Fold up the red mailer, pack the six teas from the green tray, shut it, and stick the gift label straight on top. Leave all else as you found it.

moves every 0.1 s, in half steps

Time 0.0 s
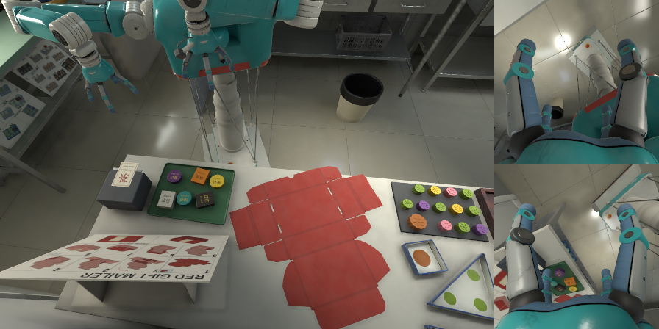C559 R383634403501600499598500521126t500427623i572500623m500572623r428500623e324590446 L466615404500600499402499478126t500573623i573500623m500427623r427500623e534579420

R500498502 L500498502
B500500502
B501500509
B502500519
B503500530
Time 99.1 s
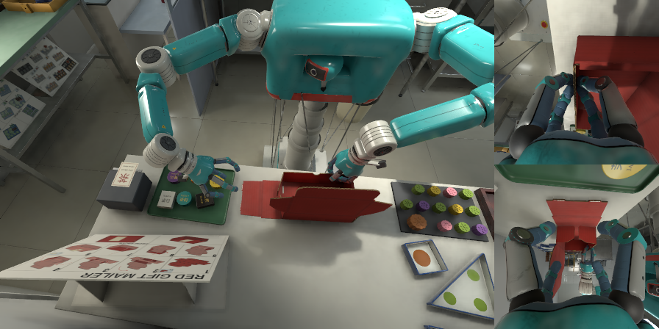C559 R479656330572569492554452569077t500454623i545500623m500545623r455500623e428611405 L564670340480598505564517425005t500508623i510500623m500490623r492500623e640589349

Lt500472478i461500464m500538465r535500464
Lt500471475i461500460m500539460r537500460
L504494500500500504500t500472476i462500461m500537462r537500461
L506492500500500508500
L510490502502500514500i462500462
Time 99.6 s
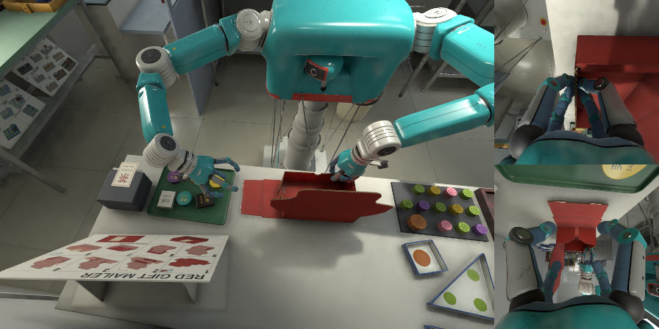C559 R479656330572569492554452569077t500454623i545500623m500545623r455500623e428611405 L565669340476597505563520425001t500506622i508500622m500492622r493500622e643589349

L512488502502500520500
R500498502 L514486500502500524500
R500500502 L516484500502500526500
R500506500500498498500 L516484502502500528500
R502510500 L516486502500500528500
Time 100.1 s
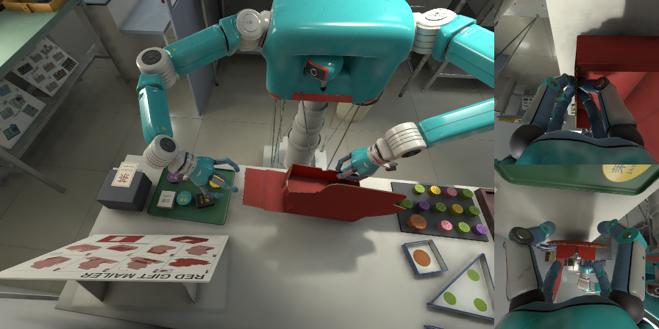C559 R479657329572569493553451569077t500454623i545500623m500545623r455500623e428611404 L568666340454589507557535426001t500506622i508500622m500492622r493500622e657593352

R502514500500500496500 L516488500500500526500
R500518500 L516488500502500522500
R500514502500500496500 L512490500502500516500
R500508502 L508494502500500512500
hold
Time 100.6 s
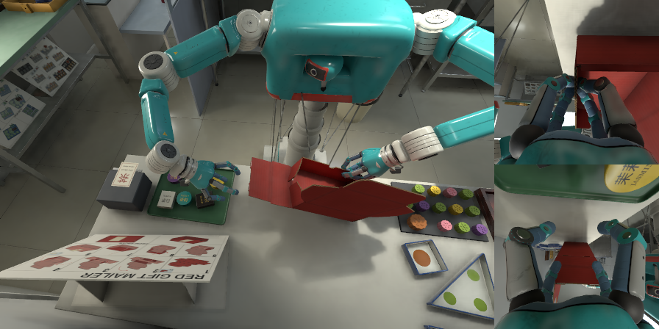C559 R479661329574567493552450569077t500454623i545500623m500545623r455500623e429614404 L571664340440580508550545426001t500506622i508500622m500492622r493500622e668598355

hold
R500498502 Lt500473477r537500460
hold
R502498502
R510498500
R522498500
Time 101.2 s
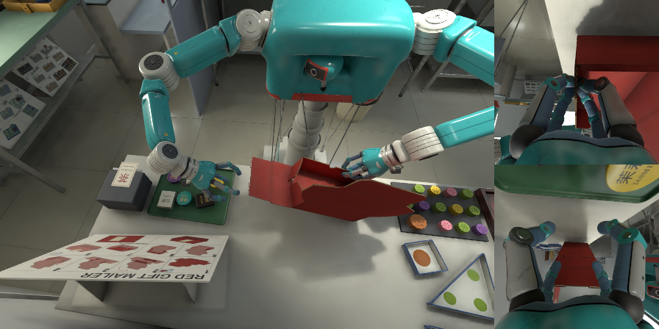C559 R481661329574567493552450569077t500454623i545500623m500545623r455500623e429615404 L571664340440580508551545426001t500506622i508500622m500492622r493500622e669598356

R538498500
R548498498
R550500498 L496498502498500496500
R548500498 L492500502498500490500
R536498500 L488502502498500484500
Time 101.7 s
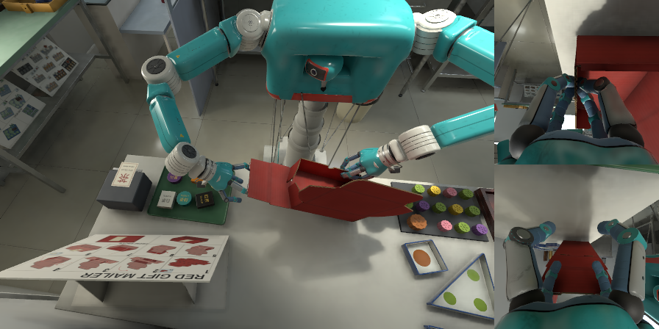C559 R493662328574567493552450569077t500454623i545500623m500545623r455500623e431616400 L570664340444583507553542426001t500506622i508500622m500492622r493500622e666597355

R522498500 L486502502498500480500
R514498502 L488504502498500478500
R512498502 L488506502498500480500t500473478r537500459
R512498502 L488506502498500480500e452482488
R510498500r499500500 L488504504498500482500e454482490
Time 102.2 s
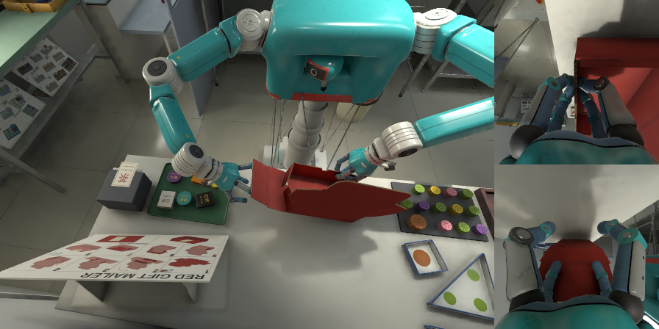C559 R497662328574567493552449569077t500454623i545500623m500545623r455500623e432616399 L567667340461592506560530426000t500506622i508500623m500492622r493500622e655592351

R508498500 L492502504500500486500e468486494
R506498502 L494502502500502490500
hold
hold
Rr498500499
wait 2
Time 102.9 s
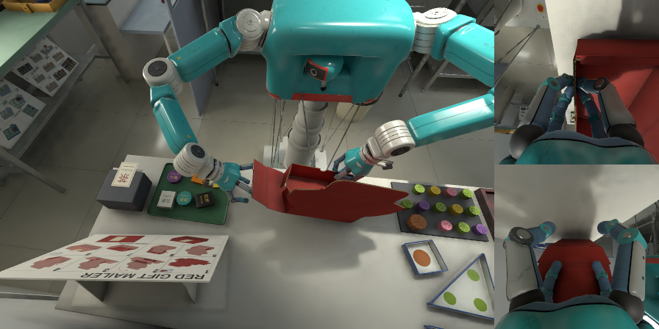C559 R497662328574567493552449569077t500454623i545500623m500545623r456500623e432616399 L566667340465594505561527425000t500506622i508500623m500492622r493500622e650590350

R502498500r497500500 L498502502500500494500
R504500500 L496504504500500490500
R504502502 L492506504500502486500
R504504502r497500500 L490508502500502482500
R506504502 L488510502500500480500
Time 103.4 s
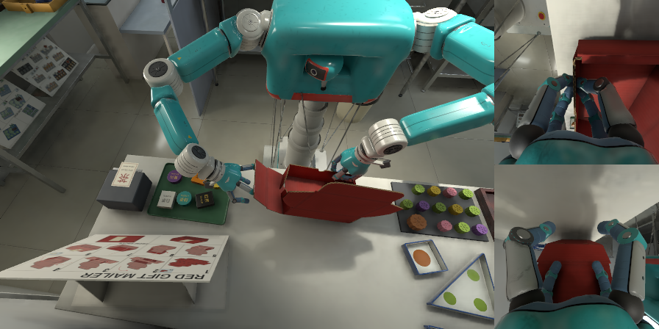C559 R498663328574567493552449569077t500454623i545500623m500545623r455500623e432617398 L565668340473596504563521425000t500506622i508500623m500492622r493500622e645588350

R506506500 L488512502500500478500
R504506500 L490512504500502478500
R504504502 L494512504500502482500
R504502502r497500501 L496510504502500486500
L498508504502500490500
